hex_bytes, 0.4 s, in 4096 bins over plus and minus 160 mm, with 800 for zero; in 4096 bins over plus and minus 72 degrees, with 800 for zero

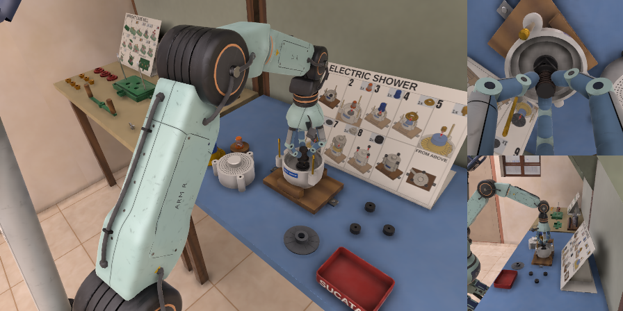R 136 526 693, 0 100 0, -86 0 51, 17, tips 0 -17 145, 16 8 145, -14 8 145. Camera 658, -6 60 80, 99 11 0

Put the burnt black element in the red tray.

81E7E946E800800800FB1800800800800800800800800800
